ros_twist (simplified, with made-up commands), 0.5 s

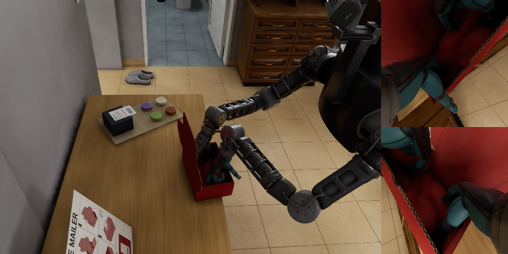R 561 -71 16, -3 6 -100, 78 63 1, 67, tips 14 2 124, 24 85 125, 6 82 124, -10 40 66. L 473 73 44, -41 34 -84, -91 -8 41, 96, tips 15 12 123, 24 -104 125, 0 -104 126, -10 -40 66. Base. Camera 719 829 1017, -9 -75 -66, -100 8 5

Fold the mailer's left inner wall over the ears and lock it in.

right_twist: {linear: {x: 0.004, y: -0.025, z: -0.002}, angular: {x: 0.00, y: 0.00, z: 0.00}}
right_gripper: {position: 0.046}
right_thumb: {thumb_x: 0.001, thumb_y: 0.010, thumb_z: -0.002}
right_index: {index_x: 0.000, index_y: 0.000, index_z: 0.000}
right_middle: {middle_x: 0.000, middle_y: 0.006, middle_z: 0.001}
right_ring: {ring_x: 0.000, ring_y: 0.000, ring_z: 0.000}
left_twist: {linear: {x: -0.007, y: 0.037, z: 0.001}, angular: {x: 0.07, y: 0.01, z: -0.04}}
left_gripper: {position: 0.096}
left_thumb: {thumb_x: 0.000, thumb_y: 0.000, thumb_z: 0.000}
left_index: {index_x: 0.000, index_y: 0.000, index_z: 0.000}
left_middle: {middle_x: 0.005, middle_y: -0.003, middle_z: 0.000}
left_ring: {ring_x: 0.000, ring_y: 0.000, ring_z: 0.000}
cmd_vel: {linear: {x: 0.000, y: 0.000}, angular: {z: 0.000}}
